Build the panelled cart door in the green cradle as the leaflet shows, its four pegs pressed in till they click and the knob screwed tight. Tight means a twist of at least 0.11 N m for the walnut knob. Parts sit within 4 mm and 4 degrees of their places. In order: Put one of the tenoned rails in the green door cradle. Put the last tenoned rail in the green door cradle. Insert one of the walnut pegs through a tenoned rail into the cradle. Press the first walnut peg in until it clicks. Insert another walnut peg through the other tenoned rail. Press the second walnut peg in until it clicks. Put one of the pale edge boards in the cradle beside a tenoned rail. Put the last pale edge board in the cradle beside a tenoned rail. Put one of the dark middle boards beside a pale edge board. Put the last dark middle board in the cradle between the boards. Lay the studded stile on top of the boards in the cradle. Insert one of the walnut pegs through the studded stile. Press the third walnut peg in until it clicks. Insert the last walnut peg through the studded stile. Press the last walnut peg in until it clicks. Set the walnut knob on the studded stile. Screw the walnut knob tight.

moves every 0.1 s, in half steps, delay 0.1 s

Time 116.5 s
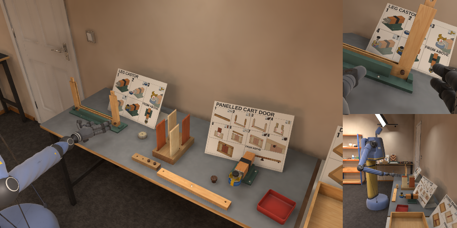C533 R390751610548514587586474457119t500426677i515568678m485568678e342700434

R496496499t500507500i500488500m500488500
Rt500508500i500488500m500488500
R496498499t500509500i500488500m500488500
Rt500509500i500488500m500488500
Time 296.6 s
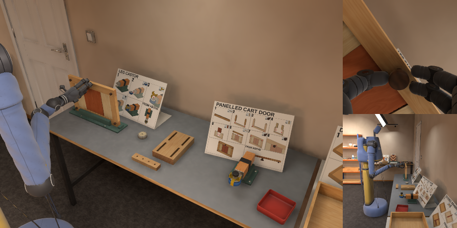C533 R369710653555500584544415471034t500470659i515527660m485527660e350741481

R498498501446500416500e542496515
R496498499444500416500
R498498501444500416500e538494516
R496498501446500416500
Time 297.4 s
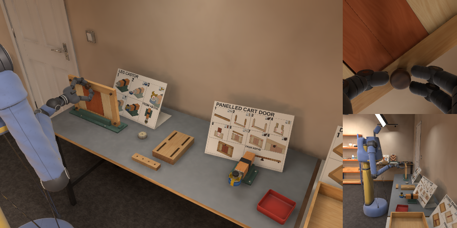C533 R369710653555500584432441544034t500470659i515527660m485527660e366738486

R498498501446500416500
R498498501446502416500e530492516
R496498499446502416500
R496496501446500416500
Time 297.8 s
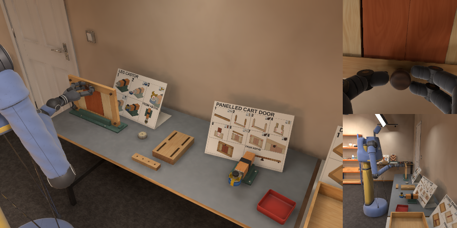C533 R369710653555499584418520554034t500470659i515527660m485527660e374736491

R496498499444500416500e530492516
R498496501447500418500
R498498501460500437500
R496498501480500468500
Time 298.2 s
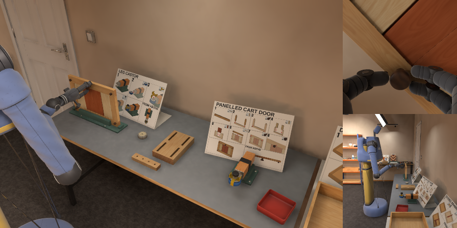C533 R369710653554500584445575536034t500470659i515527660m485527660e379735493

hold
hold
R498498499
R498498499501500502500t500506500i500495500m500495500
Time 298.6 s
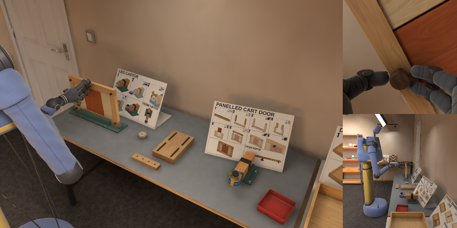C533 R369710653554500584456585529034t500470659i515527660m485527660e379735493

R498498501503500503500
R498498501504500505500i500495500m500495500
R496498499504500507500t500498500i500495500m500495500
R496498499508500512500t500499499i500499500m500499500
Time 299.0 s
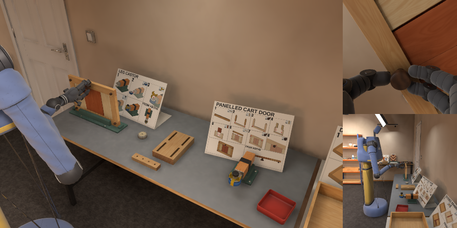C533 R369710653554500584453583531026t500474660i515522661m485522660e379735493

R496498501511500517500t500502498i500499499m500499499
R498498501522500533500t500505497i500498498m500498498e495502497
R498498501538500558500t500506497i500496498m500496498
R498498499549500575500e482506489
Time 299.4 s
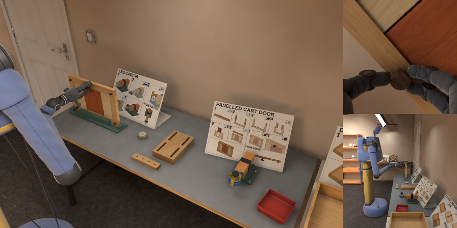C533 R369710653554500584434561543024t500475658i515522660m485522659e377736492

R496498499553500580500t500506499i500495499m500495499
R496498501553500580500
R496498499551500583500t500506498e475506485
R498498499551500583500i500495498m500495498
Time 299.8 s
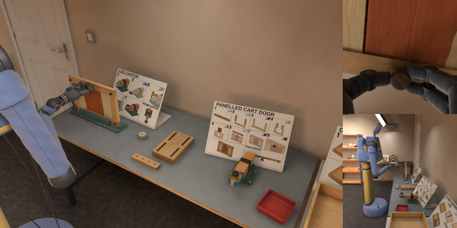C533 R369710653555500584416503555023t500475659i515521660m485521660e372737490

R498498501553500580500e479504485
R498498499553500580500
R498496499553500580500
R498498499553500580500e473506485
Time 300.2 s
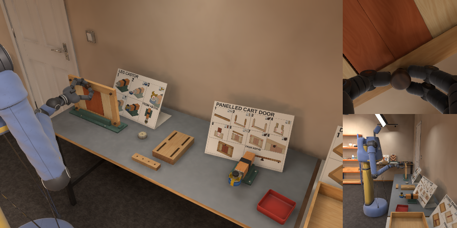C533 R369710653555500584436436542023t500475658i515521660m485521660e366738487

R496498499553500580500
R498498501553500580500e475504486
R496498499553500580500
R498498501553500582500
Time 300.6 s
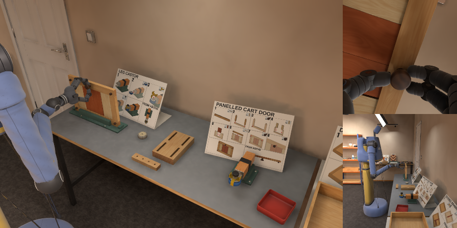C533 R369710653555500584487401509023t500475658i515521660m485521660e359740484

R496498499553498582500e471504486
R498496499555500582500
R498498499556500584500e467502487
R498498501554500584500
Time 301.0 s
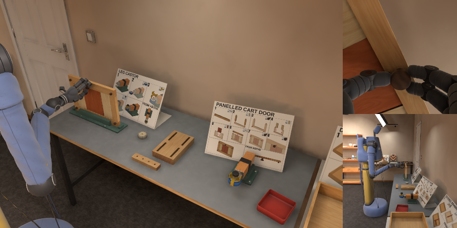C533 R369710653555500584546417470023t500475658i515521660m485521660e351741481

R498498499554500584500e465502487
R498498499556500586500
R498496499556500584500
R498496499556500586500e459500489
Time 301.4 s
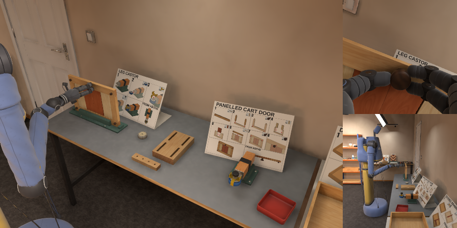C533 R369710653555500584583486446023t500475658i515521660m485521660e339741479

R498498499556500586500
R498498501556500584500
R498498501556500584500e458498492
R498498499556500586500
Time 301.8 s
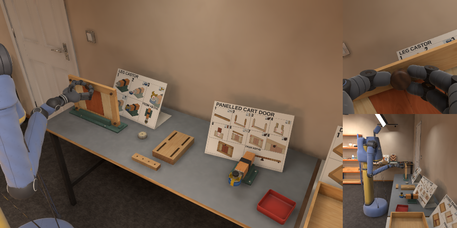C533 R369710653555500584572550452023t500475658i515521660m485521660e332741477

R498498499555500586500e457498494
R498498499554498584500
R498498501556500584500
R498498499545500568500
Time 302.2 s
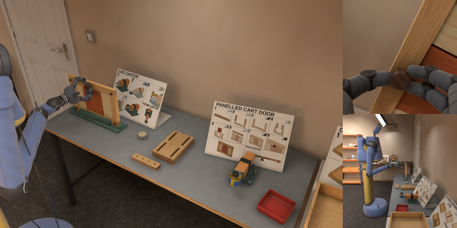C533 R369710653554500584524596484023t500475658i515521660m485521660e322740476

R498498499523500537500e483498499
R498498499507500510500
hold
hold
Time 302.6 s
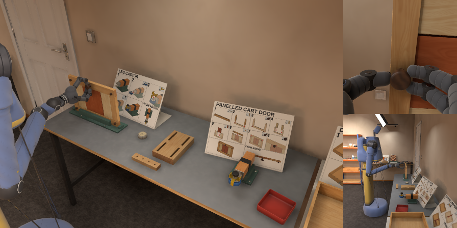C533 R369710653555500584500600500023t500475658i515521660m485521660e316740476

R498498501501500502500t500504499i500496498m500496498
R498498501503500503500t500501500i500498500m500499500
R496498499500500500500t500499500i500501500m500501500
R496498499496500495500t500498500i500502500m500502500
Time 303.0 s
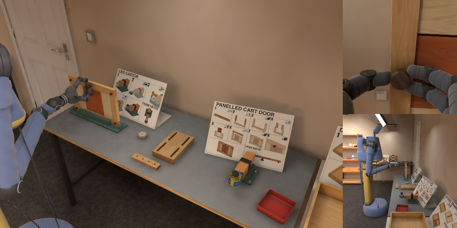C533 R369710653555500584499600501024t500474659i515521660m485521660e316740476

R498498499493500490500t500497500i500504500m500504500
R498498501488500481500t500496500i500504500m500504500
R498498501472500456500m500504500
R496498501457500431500t500499500i500503500e548504500
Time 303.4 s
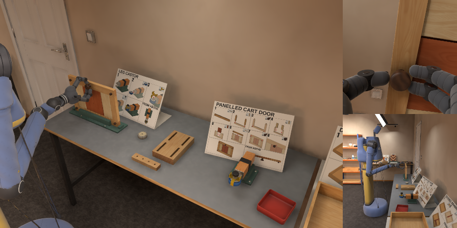C533 R369710653555500584511599493032t500471659i515525661m485525660e317740476

R496498501447500420500
R498498501447500418500m500501500
R496498499446500416500e551504504
R496496499446500416500
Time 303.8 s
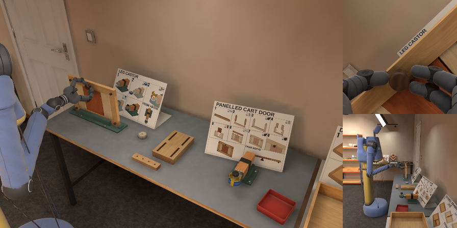C533 R369710653555500584562567460034t500470659i515527661m485527660e327741477

R498498501447500418500
R496498501447500418500e548502509
R496498499447500418500
R498498501447500418500
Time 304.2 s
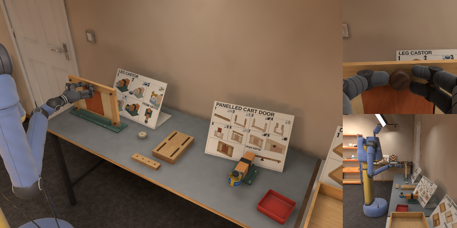C533 R369710653555500584583491446034t500470659i515528661m485527660e340741478

R496498501447500418500e545498510
R498498501447500418500
R498498501447500418500e545496512
R496498499447500418500
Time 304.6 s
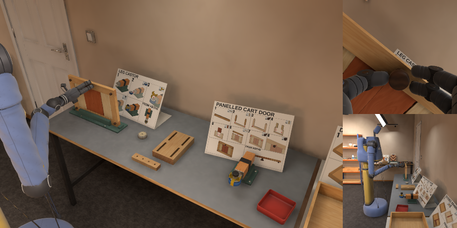C533 R369710653554500584563434459034t500470659i515528661m485527660e346741480

R496498499446500416500e541496513
R496498501447500418500
R498498501447500418500
R498498499447500418500e537494514
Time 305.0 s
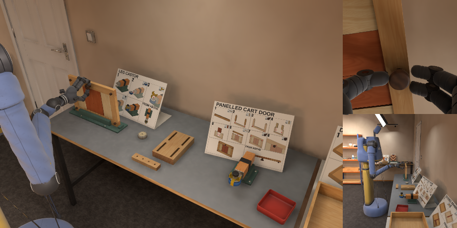C533 R369710653554500584509401494034t500470659i515528661m485527660e355740482

R498496501447500418500
R496498501446500416500e536494516
R496498501447500418500
R498498499447502418500e534492515
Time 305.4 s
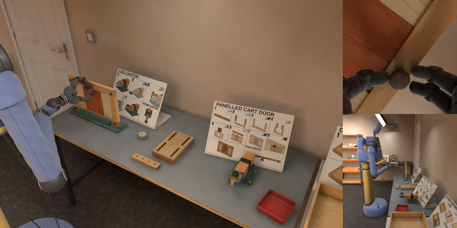C533 R369710653554500584450419532034t500470659i515528661m485527660e363739485

R498498499447500418500
R496498501446500416500
R496498501447500418500e530494516
R496496501447500418500
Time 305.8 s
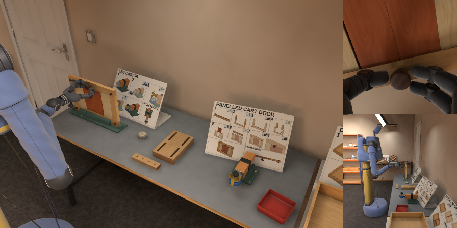C533 R369710653554500584417488554034t500470659i515528661m485527660e371737489

R498498499447500418500
R498498501448500415500e530492516
R496498501448500415500
R496498501447500418500e528490519
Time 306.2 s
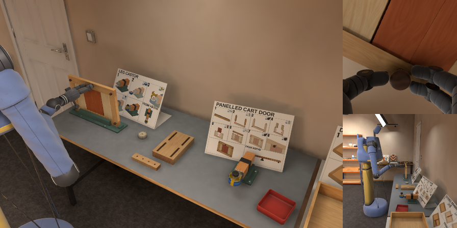C533 R369710653554499584431557545034t500470659i515528661m485527660e377736492

R496498499454502428500
R498496499473500458500
hold
hold
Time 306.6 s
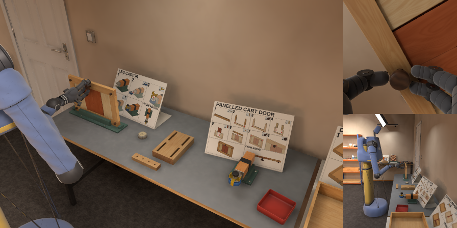C533 R369710653554500584456585529034t500470659i515528661m485527660e380735494

hold
R496498501502502501500t500506500i500494500m500495500
R496500501503502503500
R496498501504500507500m500495500
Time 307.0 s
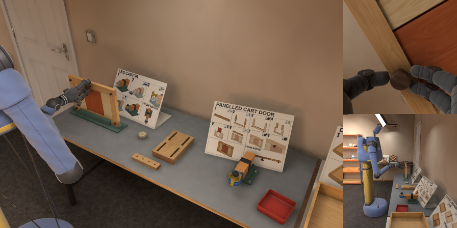C533 R369710653555500584455584530029t500473659i515525661m485525660e379735494

R498498499505498509500t500498500i500494500m500495500
R498498499508500514500i500499500m500495500
R498498501515500523500t500500499i500499499m500499499
R496498501530500545500t500505497i500499498m500499498e492502494
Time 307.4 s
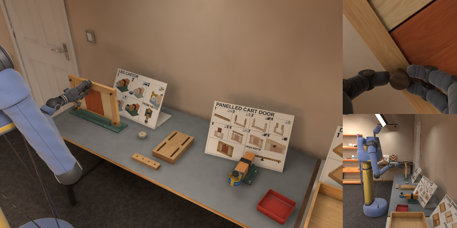C533 R369710653555500584448578534026t500472659i515521661m485521661e379735493

R498498501545500568500t500507497i500497498m500498498
R498498499553500580500i500496498m500496498e479506485
R496498499553500580500
R496498501553500580500t500506498i500495498m500495498e477506486
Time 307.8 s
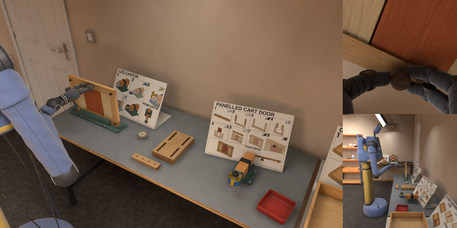C533 R369710653555500584420529552024t500475658i515521660m485522660e375736491

R496498499553500582500
R498498499553500582500e477506484
R498498499551500581500
R498496499553500580500
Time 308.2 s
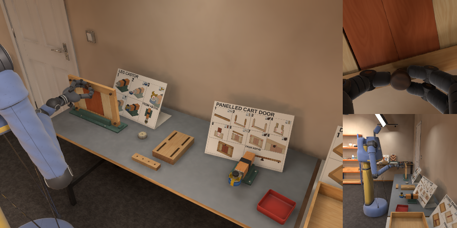C533 R369710653555500584424458550023t500475658i515521660m485521660e369738488

R496496499553500580500e477506484
R498498499553498580500
R498498501553498580500
R498498501553500582500e469504486
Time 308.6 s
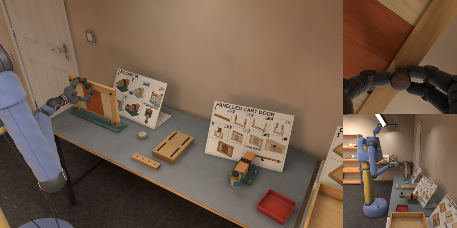C533 R369710653554500584472406518023t500475658i515521660m485521660e360739484

R496498499553500580500
R496496499553500580500e469504488
R498498499553500582500
R498498501554500584500
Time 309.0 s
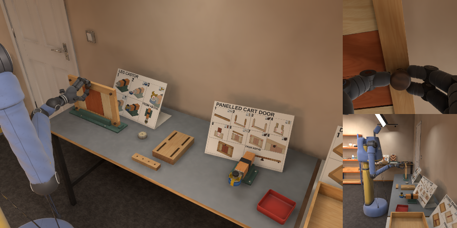C533 R369710653555500584525404484023t500475658i515521660m485521660e355740483

R498498499556500584500e465504487
R498496499556500586500
R498498499556500584500
R498498499556500586500e461500488
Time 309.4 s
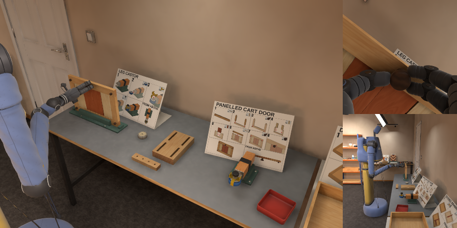C533 R369710653555500584576459450023t500475658i515521660m485521659e343741480

R498498499556500586500
R498498501556500584500
R498498501554500584500e460500491
R498498499555498586500
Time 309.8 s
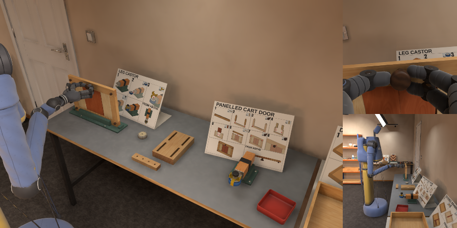C533 R369710653555500584581524447023t500475658i515521660m485521659e336741478

R498498499556500586500
R498498499556500584500e453498495
R496498501556500584500
R498498501554500584500e455496497
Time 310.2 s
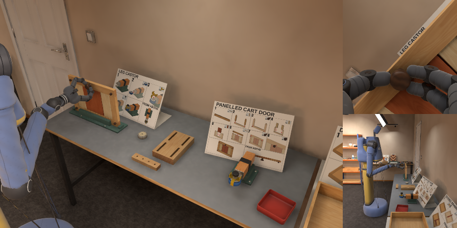C533 R369710653555500584546584470023t500475658i515520660m485521659e326741477

R498498499553500580500
R498498499534500552500
R498498499514500521500
hold
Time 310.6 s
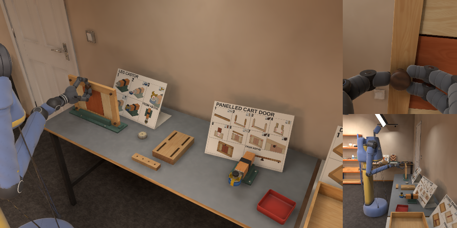C533 R369710653555500584501600499023t500475658i515521660m485521659e316740476

hold
R498498501501500502500t500504499i500496499
Rt500502500i500498500m500498500
Rt500499500i500501500m500501500
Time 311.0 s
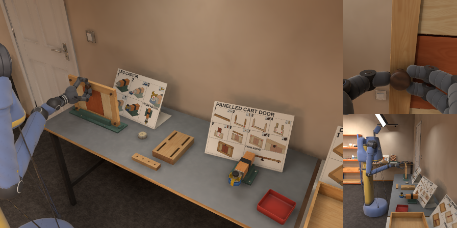C533 R369710653555500584499600501024t500474659i515521660m485521660e316740477

R498498499499500496500t500498500i500502500m500502500
R498498499493500490500t500497499i500503499m500503499
R498498501486500479500t500496500i500504500m500504500e521502500
R496498501472500454500t500497500
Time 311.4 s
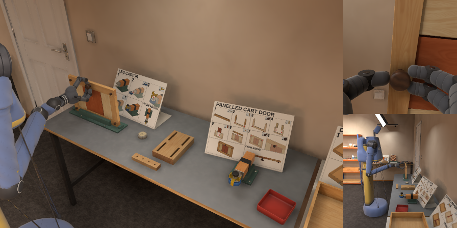C533 R370710653555500584507600495030t500471658i515524660m485524659e318740476

R496498501457500431500t500499500i500504500m500503500
R496496499448500422500t500501500m500502500e551506504
R496498499447500418500
R498498501446500416500
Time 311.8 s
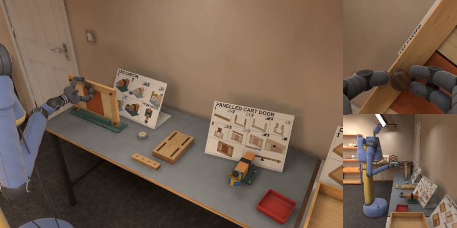C533 R369710653555500584551580467034t500470658i515527660m485527660e325741477

R496498501447500418500e548502507
R496498501447500418500
R496498501446500416500
R496498499447500418500e548500507
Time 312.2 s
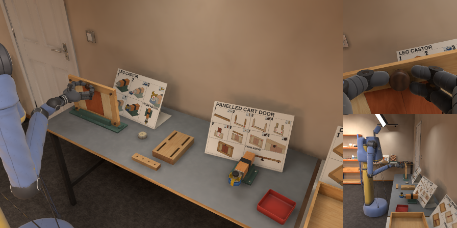C533 R369710653555500584582518446034t500471659i515527660m485527660e335741478

R498498499447500418500
R498498501446500416500
R496498501447500418500e543498512
R496498501447500418500
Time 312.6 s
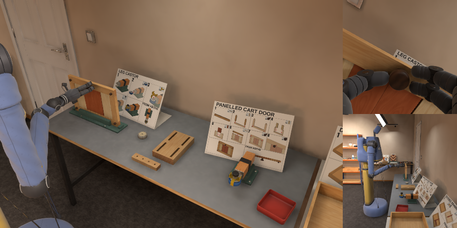C533 R369710653554499584571448453034t500471659i515527660m485527660e345741479

R498498501447500418500
R498498501447500418500e541496513
R496498499447500418500
R498498499446500416500e539494513
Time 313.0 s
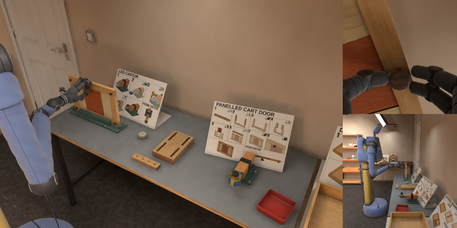C533 R369710653554500584524404484034t500471659i515527660m485527660e353740482

R498498499446500416500
R496496501447500418500e536494516
R496498501447502418500
R496498501447502418500e534494517
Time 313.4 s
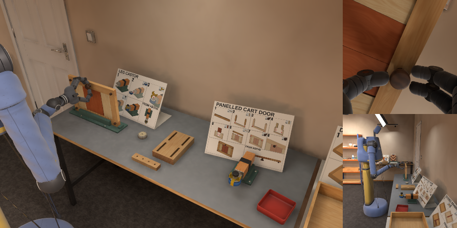C533 R369709653554500584464410523034t500471659i515527660m485527660e361739484

R496498501446500416500
R498496501447500418500
R498498499447500418500e531492514
R496498499447500418500
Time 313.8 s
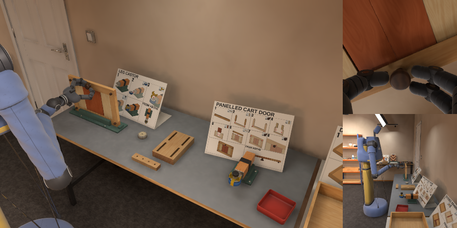C533 R369710653555500584423462550034t500471659i515527660m485527660e368738488

R498498501447500418500e532492516
R496498501447500418500
R498496501447500418500e530492516
R496498499447500418500
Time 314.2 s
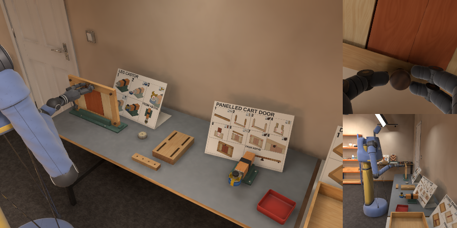C533 R369710653554500584421533551034t500471659i515527660m485527660e375736491

R498496501448500415500e528490517
R496498501453500426500
R498498501473500458500
hold
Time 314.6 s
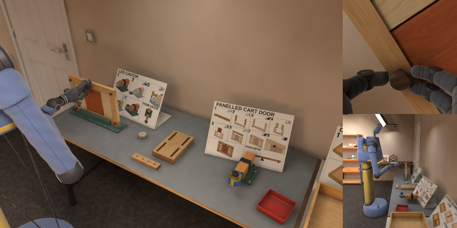C533 R369710653554500584455584529034t500471659i515527660m485527660e380735494

R496498499
hold
Rt500506500i500495500m500496500
R498498499502500501500
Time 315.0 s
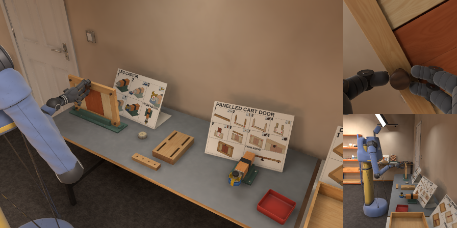C533 R369710653554500584456585529032t500472659i515527660m485527660e380735494

R498498499504500505500m500496500
R498498501504500507500t500498499i500495500m500496500
R496500501507500510500i500495500m500496500
R496500501511500516500t500500499i500501500m500501500e500500500
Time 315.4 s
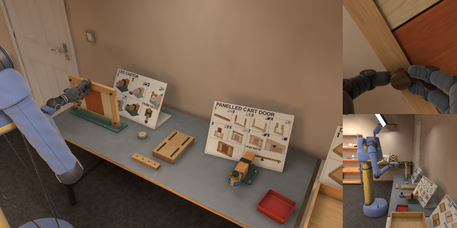C533 R369710653554500584452582531026t500473659i515522660m485523660e380735494

R498498499516500527500t500504499i500500499m500500499
R498496501532500551500t500507498i500500499m500499499
R496496501546500572500t500505498m500497499e480506489
R496498499553500580500i500498499m500496499
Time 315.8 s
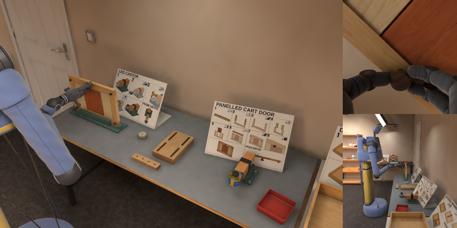C533 R370710653554500584432558544025t500475658i515522659m485523659e378735493

R496498499553500580500t500504498i500496498e477506486
R498496499553500580500
R498498499553500580500t500505498i500496499m500495498e475506486
R498498499553500580500
